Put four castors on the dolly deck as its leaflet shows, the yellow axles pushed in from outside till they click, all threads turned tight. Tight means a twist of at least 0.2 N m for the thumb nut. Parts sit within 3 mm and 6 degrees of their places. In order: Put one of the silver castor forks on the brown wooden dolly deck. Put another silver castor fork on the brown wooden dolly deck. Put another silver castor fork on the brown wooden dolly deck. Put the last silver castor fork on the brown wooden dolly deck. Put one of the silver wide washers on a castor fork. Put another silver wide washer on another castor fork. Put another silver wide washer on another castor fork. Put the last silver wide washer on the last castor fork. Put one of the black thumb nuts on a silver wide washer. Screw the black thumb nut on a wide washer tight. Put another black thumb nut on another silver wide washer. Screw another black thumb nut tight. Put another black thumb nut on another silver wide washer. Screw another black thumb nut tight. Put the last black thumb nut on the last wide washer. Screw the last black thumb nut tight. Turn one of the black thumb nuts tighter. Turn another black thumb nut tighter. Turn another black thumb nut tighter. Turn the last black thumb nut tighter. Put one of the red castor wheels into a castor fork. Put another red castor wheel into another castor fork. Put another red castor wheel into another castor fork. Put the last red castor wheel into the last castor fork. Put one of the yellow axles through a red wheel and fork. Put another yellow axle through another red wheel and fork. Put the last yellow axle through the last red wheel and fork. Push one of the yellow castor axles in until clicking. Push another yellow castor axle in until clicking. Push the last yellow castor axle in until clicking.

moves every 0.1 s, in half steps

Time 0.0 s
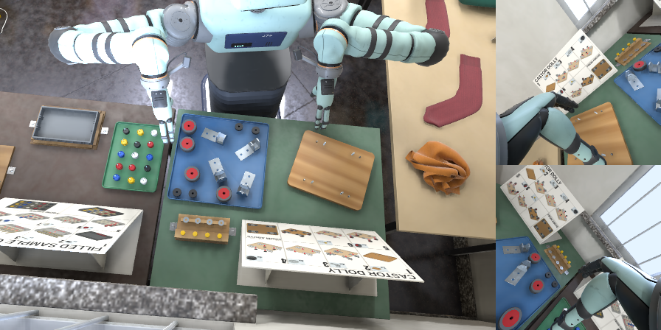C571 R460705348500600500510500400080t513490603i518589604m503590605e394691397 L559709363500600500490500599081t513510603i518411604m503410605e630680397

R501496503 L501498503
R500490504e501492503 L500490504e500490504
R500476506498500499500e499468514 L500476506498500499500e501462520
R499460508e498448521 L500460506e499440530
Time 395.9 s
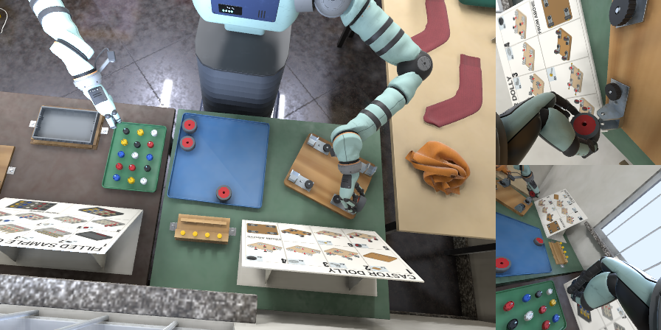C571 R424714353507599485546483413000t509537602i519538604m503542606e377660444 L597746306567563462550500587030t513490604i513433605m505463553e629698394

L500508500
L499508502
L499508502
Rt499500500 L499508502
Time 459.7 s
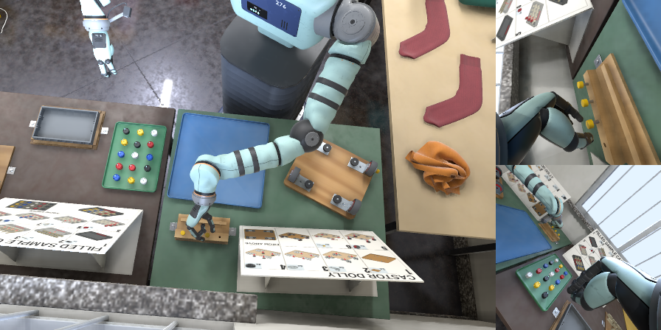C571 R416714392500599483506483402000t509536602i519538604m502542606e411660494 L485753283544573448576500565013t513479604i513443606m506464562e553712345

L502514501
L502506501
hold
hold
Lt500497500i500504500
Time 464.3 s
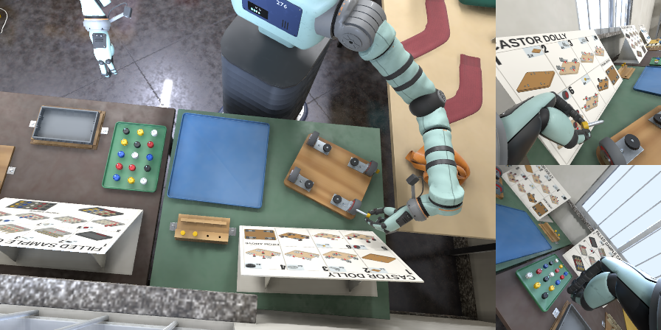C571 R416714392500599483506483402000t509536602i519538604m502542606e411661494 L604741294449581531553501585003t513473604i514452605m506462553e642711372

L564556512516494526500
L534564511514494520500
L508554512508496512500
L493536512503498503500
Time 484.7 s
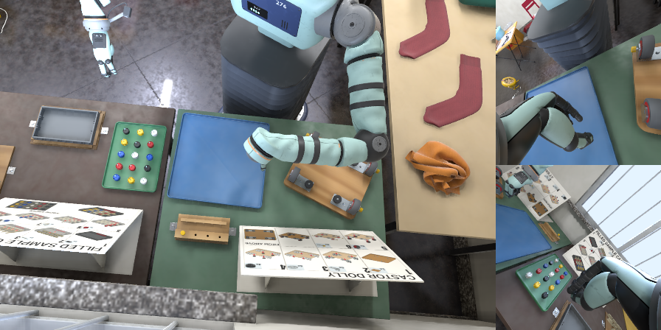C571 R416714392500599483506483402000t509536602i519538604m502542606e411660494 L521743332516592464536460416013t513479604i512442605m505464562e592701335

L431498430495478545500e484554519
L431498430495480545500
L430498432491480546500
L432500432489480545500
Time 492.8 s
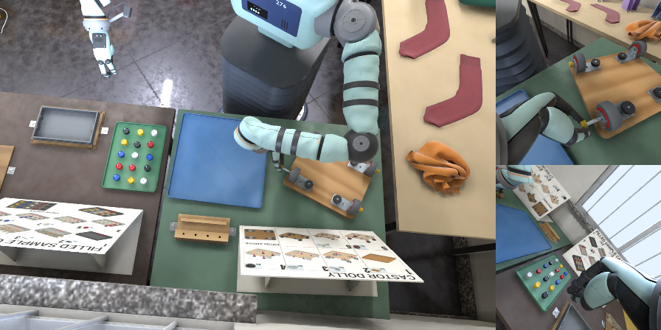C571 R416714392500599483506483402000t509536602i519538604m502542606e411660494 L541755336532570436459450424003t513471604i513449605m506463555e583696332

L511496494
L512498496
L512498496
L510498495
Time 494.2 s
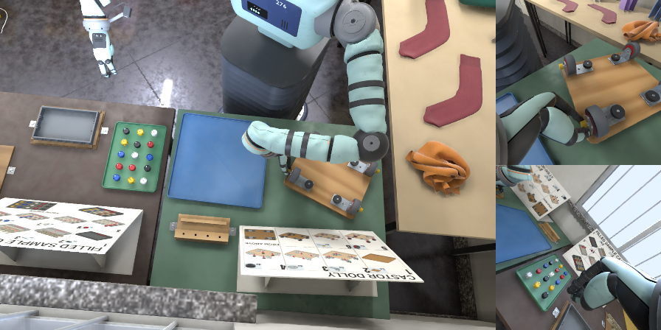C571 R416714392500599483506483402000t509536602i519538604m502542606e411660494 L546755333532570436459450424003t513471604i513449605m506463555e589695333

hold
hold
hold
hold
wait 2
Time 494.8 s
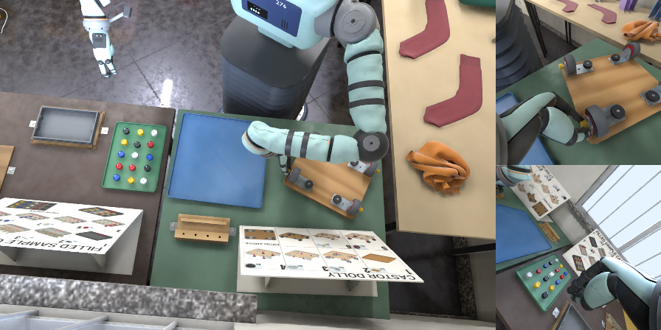C571 R416714392500599483506483402000t509536602i519538604m502542606e411660494 L546755333532570436459450424003t513471604i513449605m506463555e589695333

hold
hold
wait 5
Li501504499
Lt500498500i500502500
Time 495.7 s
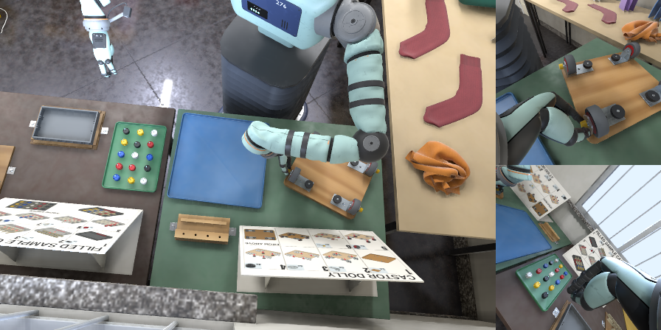C571 R416714392500599483506483402000t509536602i519538604m502542606e411660494 L546755333532570436459450424003t513471604i513449605m506463555e589695333

Lt500501500i500499500
hold
Lt500502500i500498500
Lt500503500i500498500
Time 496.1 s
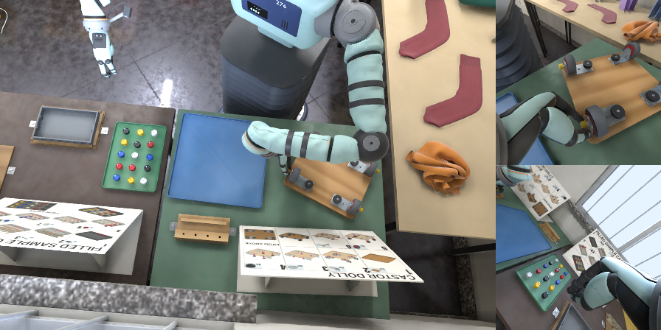C571 R416714392500599483506483402000t509536602i519538604m502542606e411660494 L546755333532570436459450424006t513473605i513447605m506463556e589695333

Lt500504500i500496500
Lt500505500i500498500m500500502
Lm500499503
hold
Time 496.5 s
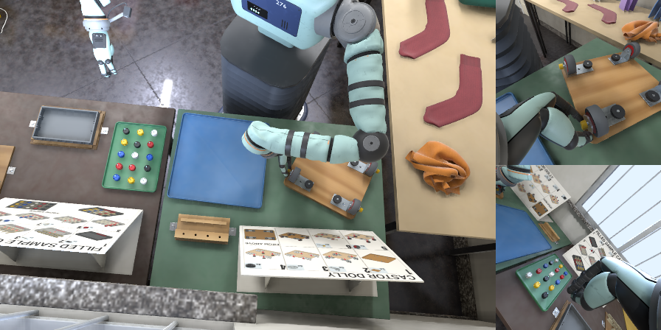C571 R416714392500599483506483402000t509536602i519538604m502542606e411660494 L546755333532570436459450424012t513477605i513444605m506462558e589695333

Li500499500m500500502
Lm499500502
hold
L494488504m500500502
L488474508
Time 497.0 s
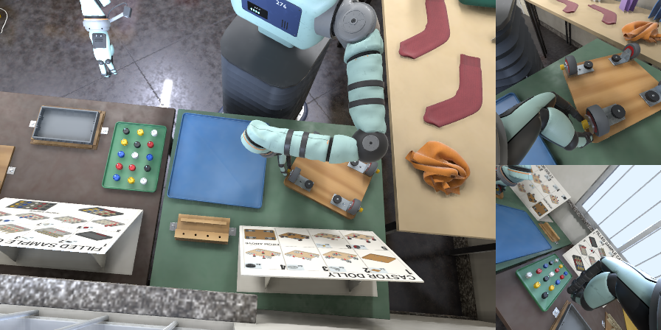C571 R416714392500599483506483402000t509536602i519538604m502542606e411660494 L545754334532570436459450424013t513478605i513443605m505462560e588695332

L488460508
L493450508
L496452505m500501501
L499456502e496474494
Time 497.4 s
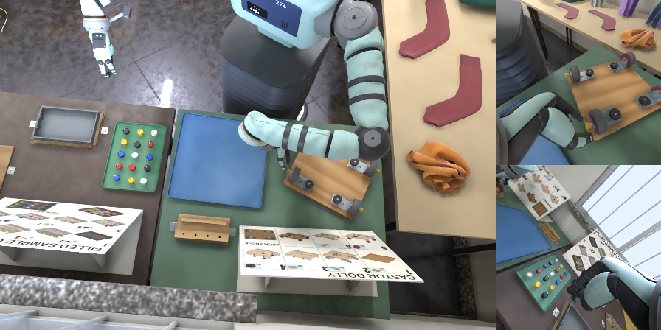C571 R416714392500599483506483402000t509536602i519538604m502542606e411660494 L543744335532570436459449424013t513478605i513443605m506463561e585687330

L500472500
L502490501m500500501
L502496501
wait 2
Lt500502500i500497501m500500502
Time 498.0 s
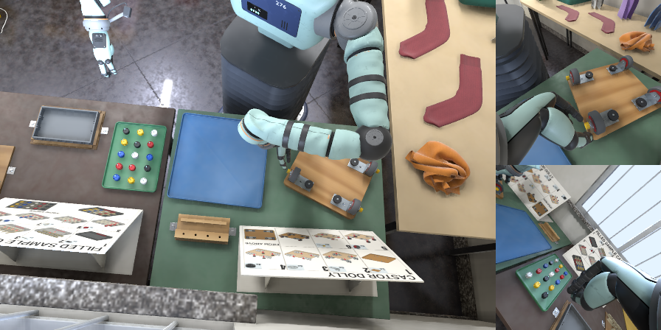C571 R416714392500599483506483402000t509536602i519538604m502542606e411660494 L543742335532570436459450424013t513478605i513443605m506463563e585685330

Lt500511501i500487502m499500513
Lt500522501i501479501m498486532
Lt500528499i501474498m497460539
Lt500523497i504480497m498450528
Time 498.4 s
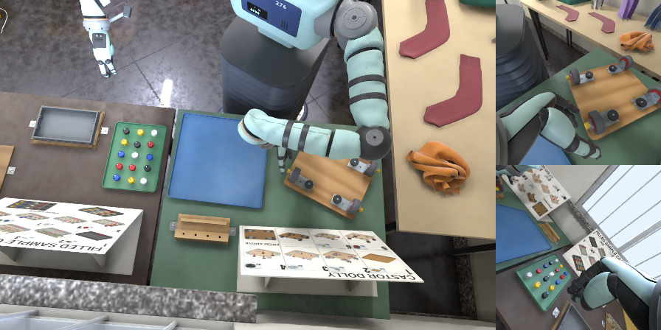C571 R416714392500599483506483402000t509536602i519538604m502542606e411660494 L543742335532570436459450424060t513502605i514418606m503440601e585685330

Li504489497m500466511
Li503496499m501480501
hold
hold
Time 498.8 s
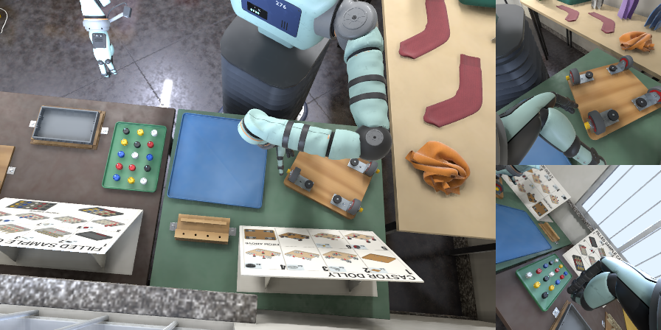C571 R416714392500599483506483402000t509536602i519538604m502542606e411660494 L543742335532570436459450424081t512510603i517411604m504412606e585685330

Lm500498499
L504498500502498501500t500495501i500502500m500501499
L516496491505488504500t500487501i500507501m500507499
L533496483507476509500t500483501i500512501m500512500
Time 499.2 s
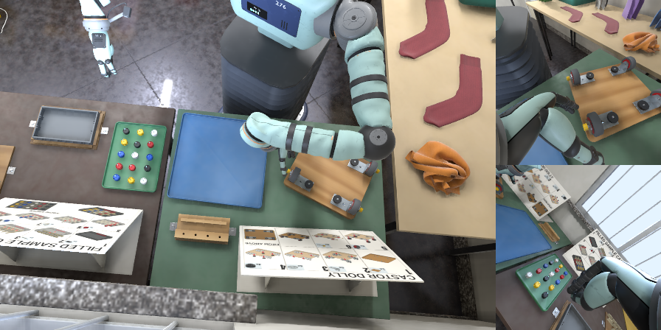C571 R416714392500599483506483402000t509536602i519538604m502542606e411660494 L545742334535572441466451420074t513502604i517416605m504415605e588685330

L548498471509466514500i500514500m500513500
L559498465511456517500t500494500i500511500m500512500
L566498464512452518500t500495500i500501500m500501500
L567498462512452520500t500498500i500502500m500501500
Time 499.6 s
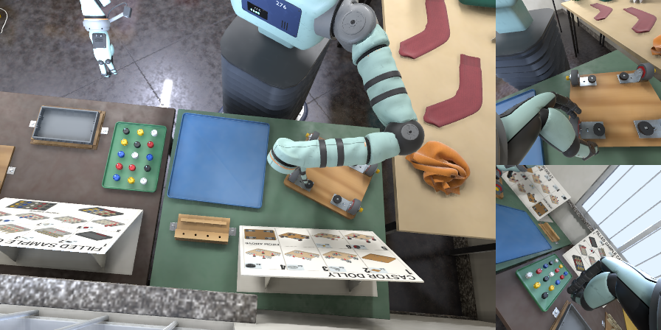C571 R416714392500599483506483402000t509536602i519538604m502542606e411660494 L558742327541582461501457410054t512492604i517426605m504426605e605684334

L567498462508452523500t500498500m500501500
L568498462508452523500t500495500i500505500m500504500
L570498463506454524500t500501500i500502500
L570498463503454525500t500501500
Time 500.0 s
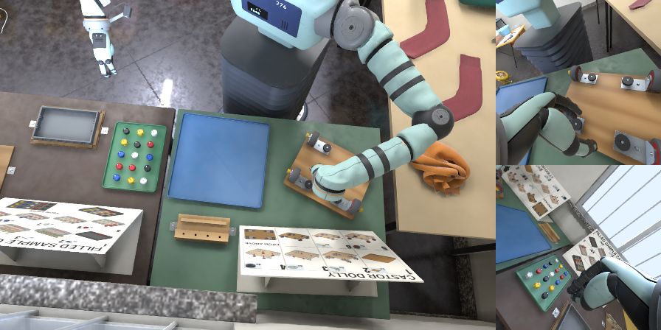C571 R416714392500599483506483402000t509536602i519538604m502542606e411660494 L573743318536591481541466416049t512490604i517430605m504429605e622680342

L568498464501454524500
L568498464501456524500
L567500466499458523500
L567502466496458522500
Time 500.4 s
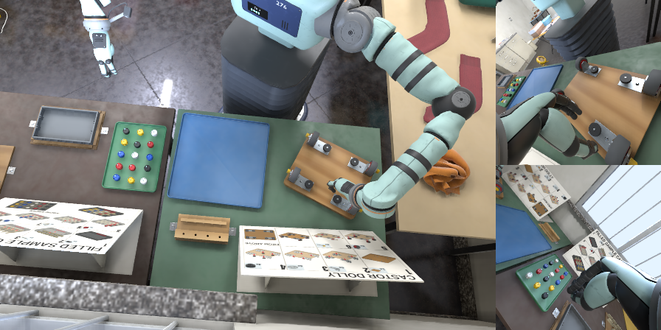C571 R416714392500599483506483402000t509536602i519538604m502542606e411661494 L588743310523597492573477435050t512491604i517430605m504429605e633674350

L558506471494462521500
L547512478493470517500
L536518484496480509500
L526520489499492504500
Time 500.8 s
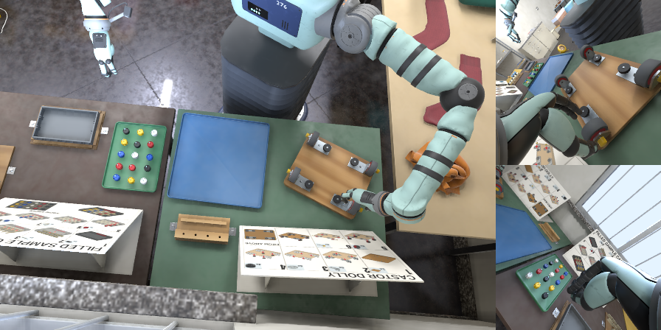C571 R416714392500599483506483402000t509536602i519538604m502542606e411661494 L597747305514599493586484452050t512491604i517430605m504429605e638672355

L515514495497498501500
hold
hold
hold
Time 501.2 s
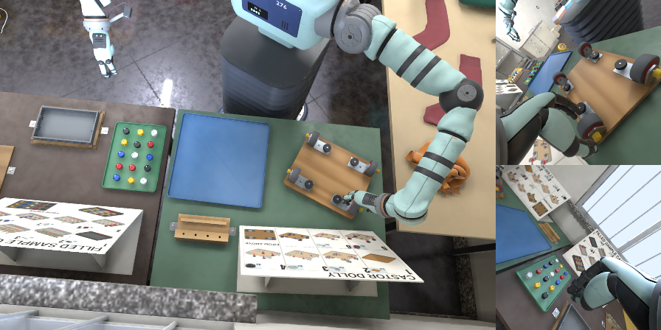C571 R416714392500599483506483402000t509536602i519538604m502542606e411661494 L598749304514599492586484452050t512491604i517430605m504429605e638673355

hold
hold
L497496501
hold
hold
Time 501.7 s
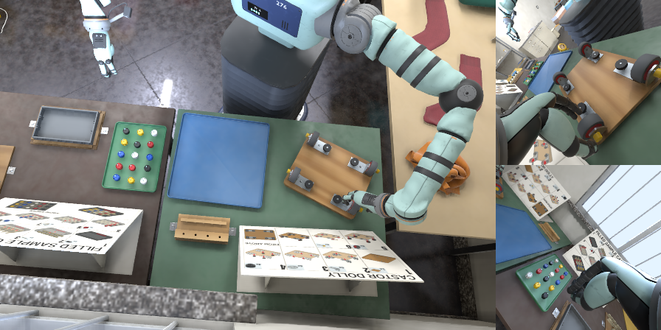C571 R416714391500599483506484402000t509536602i519538604m502542606e411661494 L598748304514599492586484452050t512491604i517430605m504429605e638673355

L500514504
L502530505
L503530503
L501522503
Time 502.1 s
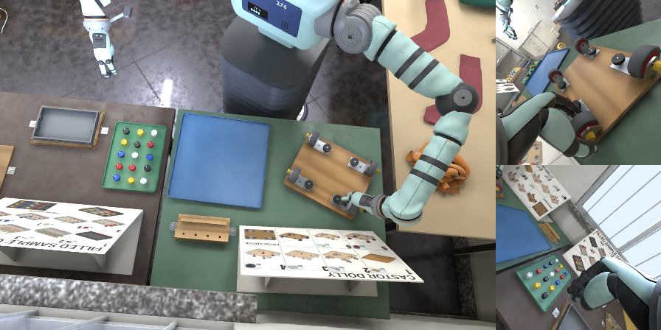C571 R416714392500599483506484402000t509536602i519538604m502542606e411661494 L598755305514599492586484452050t512491604i517430605m504429605e638676355

L501510503
hold
hold
L499496502t500497500i500503500m500503500
L499498502501498498500t500491500i500509500m500508500
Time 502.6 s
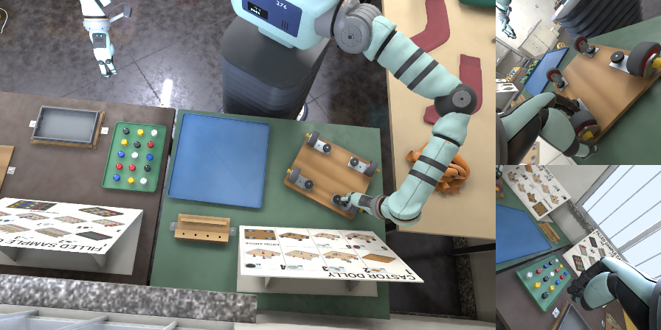C571 R416714392500599483506484402000t509536602i519538604m502542606e411661494 L598756305514599492586483452047t512490604i517431605m504431605e638677354

Lt500492500m500509500
Lt501489499m500503499
Lt502476494i500513497m500505498
Lt504462486i500522493m500509497
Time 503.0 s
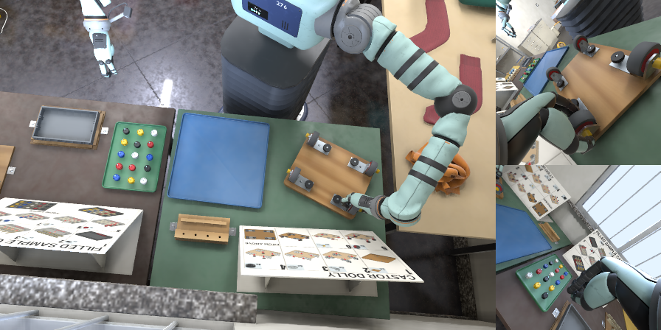C571 R416714391500599484506484402000t509536602i519538604m502542606e411661494 L599756305515599492587483453034t513484604i517438605m504437604e637678354

Lt504461483i500525491m500511497
Lt505459481i499528489m500514496
L499496504m500514496
Lt505461482i500527490
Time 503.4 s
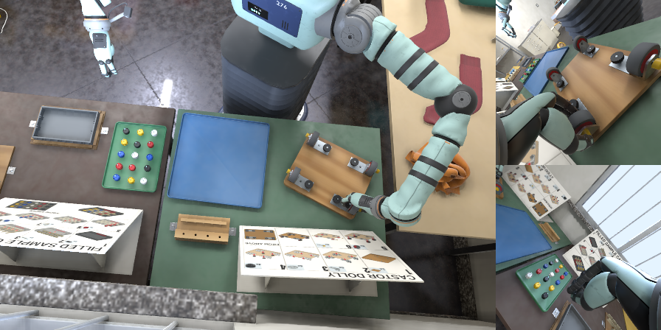C571 R416714392500599483506484402000t509536602i519538604m502542606e411661494 L599756305515599492586483453031t512482604i514439604m503438604e637677354

Lt504466486i503522493m501511497
Lt503472491i501518496m501508498
Lt501480495i498512497m500505499
Lt500493499i500504500m499502500
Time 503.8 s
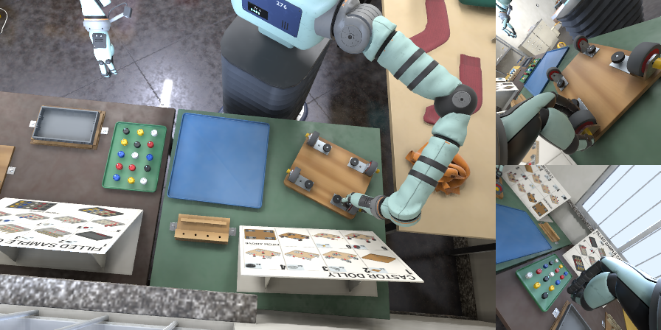C571 R416714392500599483506483402000t509536602i519538604m502542606e411661494 L598756305515599492587483453032t513483604i518439605m504438605e637677354

Lt501500500i501500500m499500500
Lt500501500i501499500m500499500
Li501498500m500498500
Lt500501500i501498500m500497500
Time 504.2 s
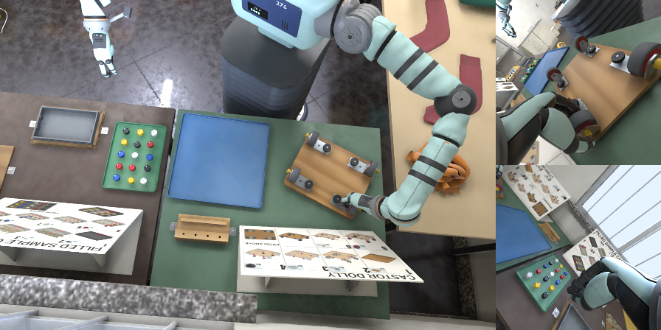C571 R416714392500599483506484402000t509536602i519538604m502542606e411661494 L598756305515599492587483453037t513486605i519437605m503436605e637678354

Lt500505499i500494500m500494500
Lt500509499i499492500m500492500
Lt500506500i499494500m500495500
Lt500502500i499499500m500499500
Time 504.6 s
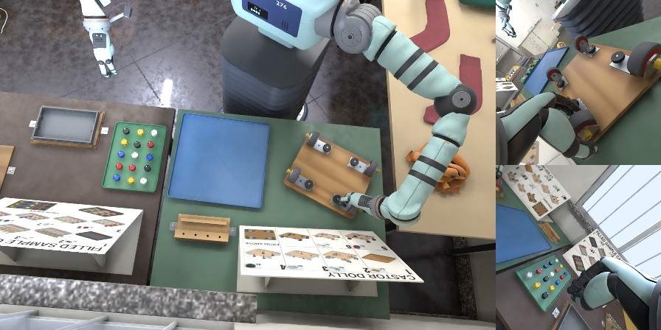C571 R416714392500599483506484402000t509536602i519538604m502542606e411661494 L598756305515599492587483453050t513492604i518430605m503430605e637677354

Li499501500
hold
Lt500499500
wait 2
L499470502t500500501i500499500m500499500
L493444506499500502500
L474440518503502508500
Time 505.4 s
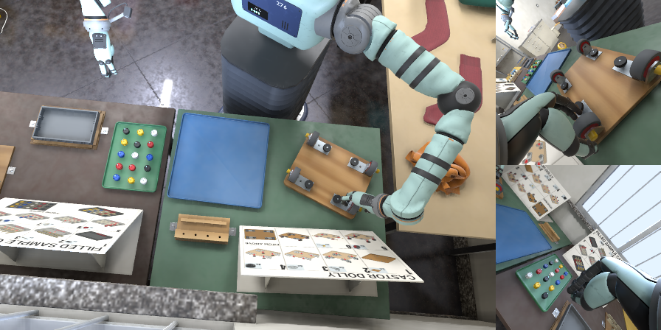C571 R416714391500599484506484402000t509536602i519538604m502542606e411661494 L598750305514599492587483453049t513492605i518430605m503430605e638673355

L452450530508502514500
L430468541510502519500
L416486549513502522500t500500499
L411496551514500525500
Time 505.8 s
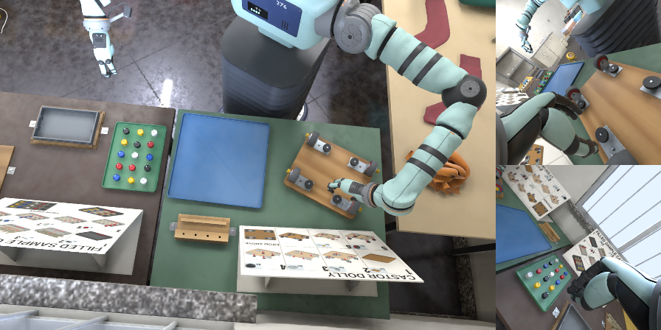C571 R416714392500599483506484402000t509536602i519538604m502542606e411661494 L583743314502600499587498451050t513492605i518430605m503430605e638671356

L411498551514500525500
L411498551513502522500
L414500550513502522500
L424508545511502521500
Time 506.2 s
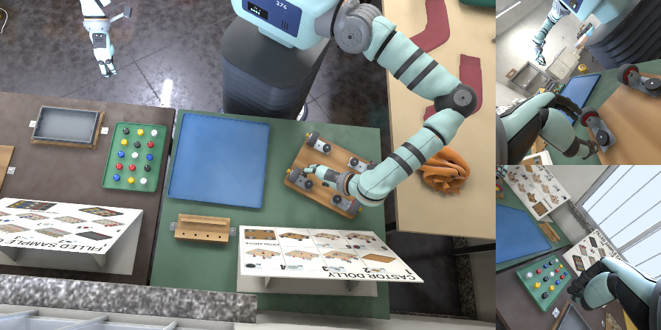C571 R416714392500599483506484402000t509536602i519538604m502542606e411661494 L563743325486599509585517451050t513492604i518430605m503430605e637678354

L436514537508500518500
L455520527506500511500
L474522518502500505500
L487512510
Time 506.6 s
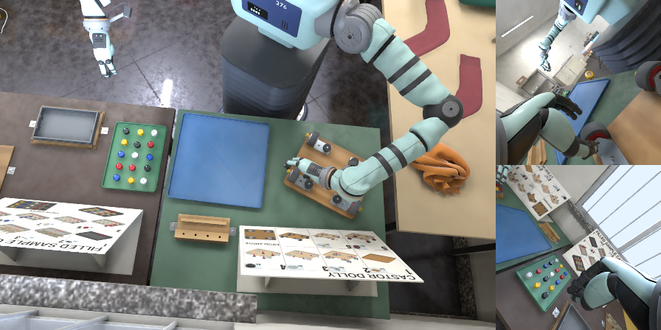C571 R416714392500599483506484402000t509536602i519538604m502542606e411661494 L552748331477596513583526451050t513492604i518430605m503430605e635687352

L496502505
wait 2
L502498501
hold
L500504500
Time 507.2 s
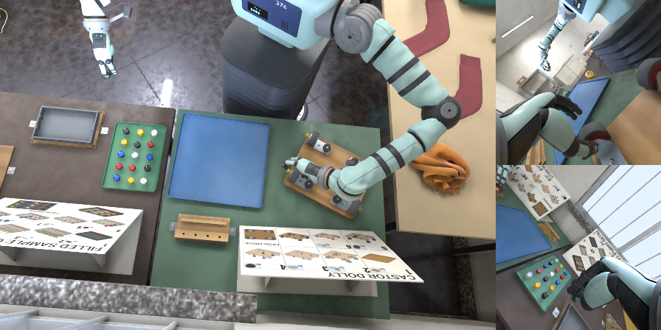C571 R416714392500599483506484402000t509536602i519538604m502542606e411661494 L551749331477596513583526451050t513492604i518430605m503430605e634688352

L500514500
L503522499500498500500
L503524499
L500522500
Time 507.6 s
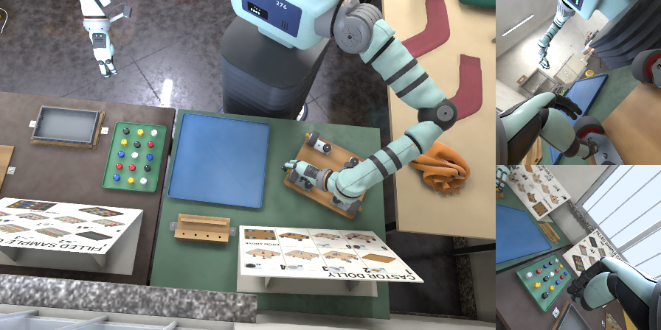C571 R416714392500599483506483402000t509536602i519538604m502542606e411661494 L551753331477596513584527452050t513492604i518430605m503430605e634691352

L499516502
L501508503e496504499
Le497498497
hold
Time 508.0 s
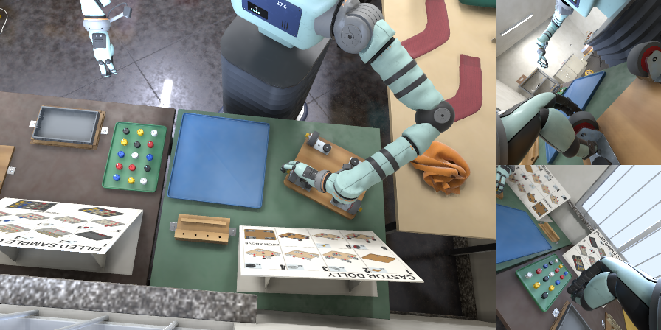C571 R416714392500599483506483402000t509536602i519538604m502542606e411661494 L551756331477596513584527452050t513492604i518430605m503430605e633693352

hold
Lt500494500i500506500m500505500
Lt500488500i500511500m500511500
Lt500494500i500503500m500501500
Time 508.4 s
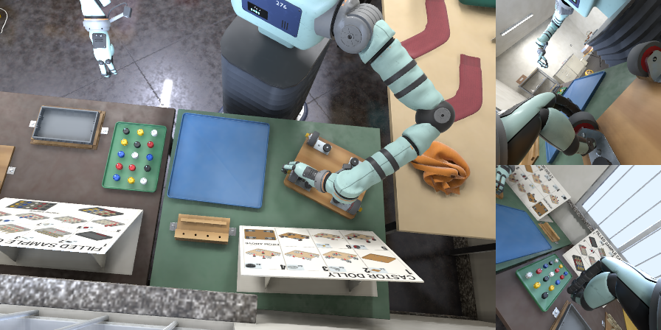C571 R416714392500599483506483402000t509536602i519538604m502542606e411661494 L551756331477596513584527452037t513485604i518436606m503436605e633692352

Lt501482497i500511498m500505499
Lt503469490i499520494m501509497
Lt505461483i499527491m501513496
hold
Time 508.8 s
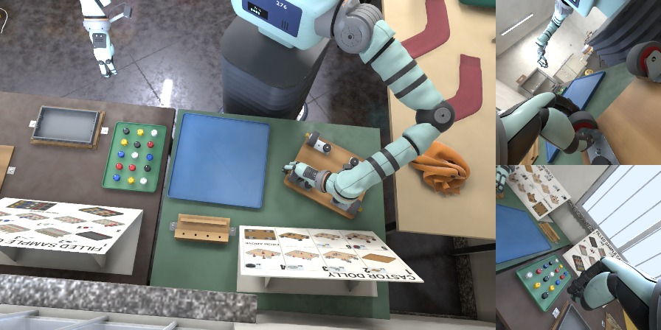C571 R416714392500599483506484402000t509536602i519538604m502542606e411661494 L552756331477597513584526452031t513481604i518437605m503437604e633692352

Lt505461482i499529490m501515496
hold
Li499528490
Lt502479494i499514497m500507498
Lt500499500i499499500m500499500
Lt500502500i499493501m500500499
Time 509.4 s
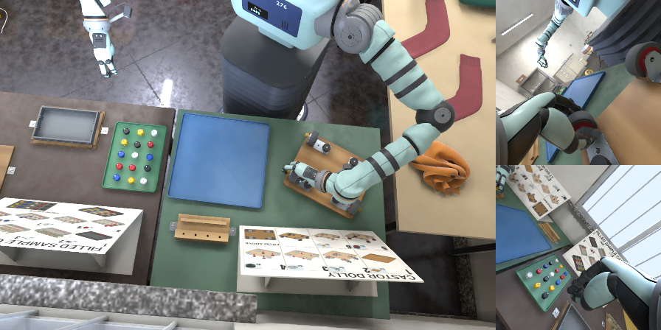C571 R416714392500599483506484402000t509536602i519538604m502542606e411661494 L552756331477596513584526452029t512481604i520443605m503435605e633692352

Lt501502500i499493501m501500500
Lt501502499i499493500m501500499
Lt501503500i499494500m500499500
Lt500510500i498491500m500493500
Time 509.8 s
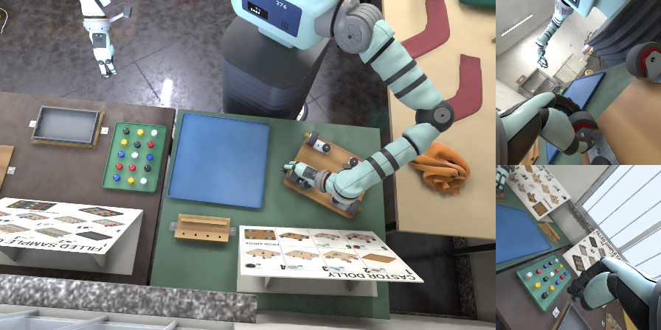C571 R416714392500599483506484402000t509536602i519538604m502542606e411661494 L551756331477596513584526452037t513484604i519435605m503434605e633692352

Lt500508500
Lt500505500i499497500m500497500
Li500501500m500501500
Li500502500m500502500
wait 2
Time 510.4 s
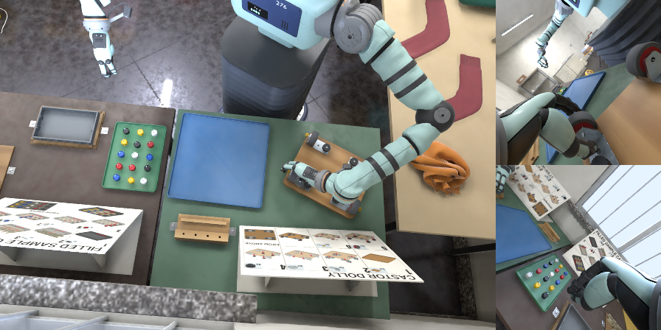C571 R416714392500599483506484402000t509536602i519538604m502542606e411661494 L551756331477596513584526452049t513491604i518430605m503430605e633692352

L502472501t500501501i500499500m500499500
L506446502
L516444504502500505500
L528454505505500509500e521486519
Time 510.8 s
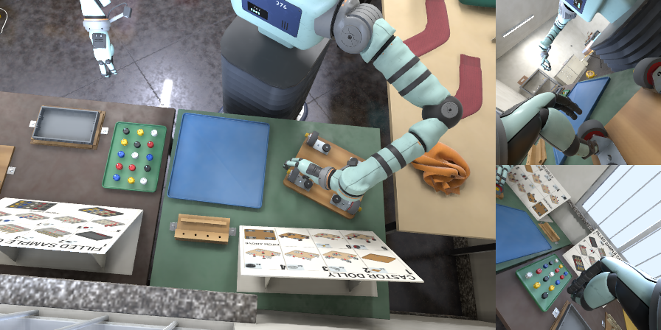C571 R416714392500599483506483402000t509536602i519538604m502542606e411661494 L553748331476596513583528452051t513492605i518429605m503429605e635687353

L548468504508498514500e530502533
L566482507509498516500e536524546
L577492507508500514500e536550557
L583498509507500509500e531564564
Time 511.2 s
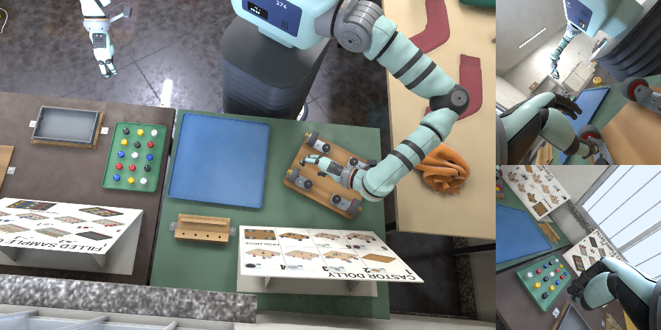C571 R416714392500599483506483402000t509536602i519538604m502542606e411661494 L566743332466592518580539455051t513492605i518429605m503429605e643691363

L584500509e526550560
L584502509499500497500e521532551
L580500510494500487500e520516547
L579498512491498479500e521494538
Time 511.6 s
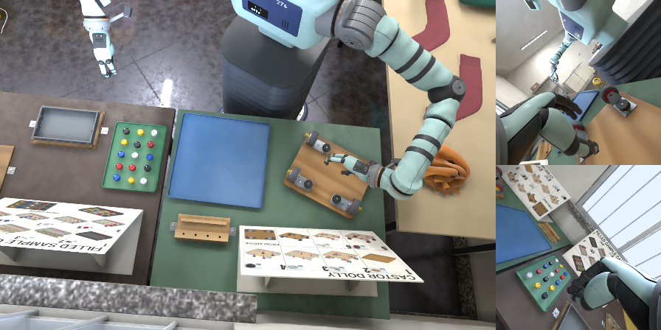C571 R416714392500599483506483402000t509536602i519538604m502542606e411661494 L584743333467593517581537455051t513492605i518429605m503429605e649698376

L579498512487498473500
L577498511485500468500
L575500512481500460500
L572504513478500457500
